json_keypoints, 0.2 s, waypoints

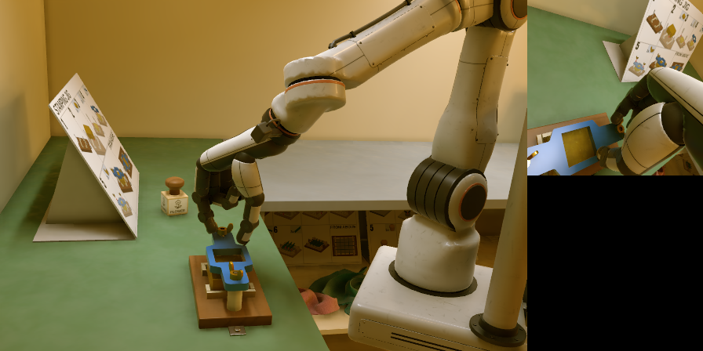R 395 268 95, 0 0 -100, 98 -21 0, 27, tips 21 31 176, 22 97 177, 9 62 105, -14 58 94, -30 55 85. Base. Camera 40 1063 467, 33 -89 -30, -93 -37 7
{"arm": {"points": [395.5, 268.4, 214.6, 372.5, 272.7, 94.6, 418.1, 262.9, 94.6], "thumb": [21.3, 31.2, 176.4], "index": [21.9, 96.8, 177.0], "middle": [9.0, 61.5, 105.5], "ring": [-14.4, 57.6, 94.1], "little": [-30.2, 55.3, 84.6]}, "base": [0.0, 0.0, 0.000]}

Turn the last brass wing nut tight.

{"arm": {"points": [398.3, 247.2, 213.9, 375.3, 252.2, 93.8, 422.6, 241.9, 94.1], "thumb": [21.4, 31.2, 176.4], "index": [21.4, 101.9, 178.1], "middle": [8.9, 61.6, 105.8], "ring": [-14.5, 57.7, 93.9], "little": [-29.7, 55.7, 84.0]}}
